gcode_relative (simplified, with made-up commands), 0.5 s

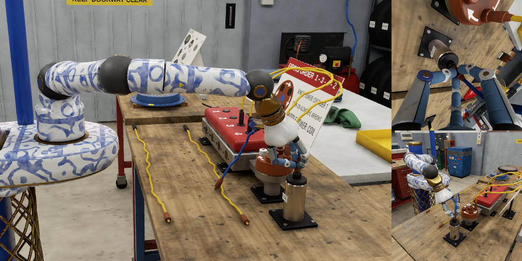R 661 -351 987, 51 10 -85, 86 -5 51, 8, tips 0 -9 142, 14 3 145, -13 5 144. Base. Camera 150 -1378 1437, 22 92 -31, 97 -22 2

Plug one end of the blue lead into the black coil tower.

G91 G1 X-1.9 Y0.9 Z-0.6 A-0.5 B-2.9 C0.0 S0.0
M100 (index) -0.9 1.0 -0.1
M100 (middle) 0.5 -1.1 -0.2
